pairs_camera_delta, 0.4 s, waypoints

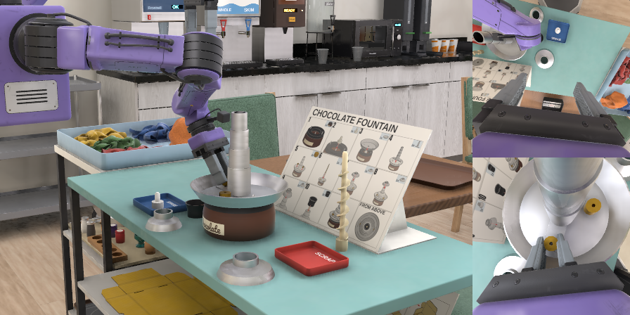R -28 50 1627, 42 90 -6, -54 20 -82, 25. L -93 -325 1718, 0 97 23, -53 -19 83, 94. Base. Camera 537, 0 -97 -23

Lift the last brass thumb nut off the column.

R: position x=-1 y=-3 z=-2 rotation rx=-0.4 ry=-25.5 rz=-5.9 grip=-10 | L: position x=+1 y=+1 z=+0 | base forward=+0 left=+0 turn_left=+0.0
